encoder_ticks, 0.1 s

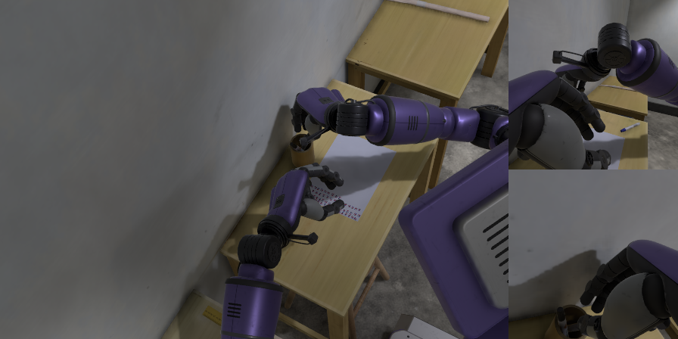R joints 37 40 -30 115 11 -97 74, 814 -449 850, 23 5 -97, 75 -65 14, 18, tips 26 60 218, 41 104 219, 11 104 219, -17 71 113, -37 69 103. L joints 60 16 -65 98 83 -42 20, 598 -245 942, -42 -60 -68, -61 74 -27, 34, tips 26 -52 218, 42 -112 219, 10 -112 219, -18 -70 115, -37 -68 104. Torso joints 410. Camera 194 469 2432, 37 -39 -85, -85 -51 -14
2465,2498,1707,3360,2173,947,2894,18,26,60,218,41,104,219,11,104,219,-17,71,113,-37,69,103,2732,2236,1304,3166,2996,1568,2281,34,26,-52,218,42,-112,219,10,-112,219,-18,-70,115,-37,-68,104,410

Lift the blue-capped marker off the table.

2484,2502,1718,3380,2192,913,2883,18,26,61,218,41,105,220,11,104,219,-17,71,115,-37,69,104,2731,2236,1304,3166,2996,1568,2280,34,26,-52,217,42,-113,220,10,-112,219,-17,-70,115,-37,-68,104,410
